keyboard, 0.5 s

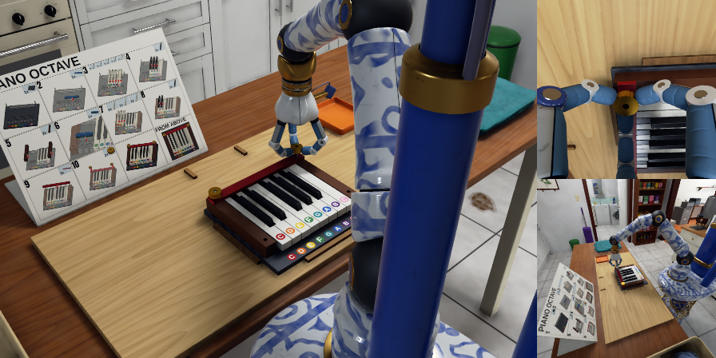R 47 688 1033, 0 100 1, 12 1 -99, 22, tips 0 -20 132, 17 9 132, -16 8 132. Base. Camera 765, -1 59 81, 100 2 0

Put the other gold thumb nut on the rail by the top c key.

> a1 f7 x3 index 1 -1 0
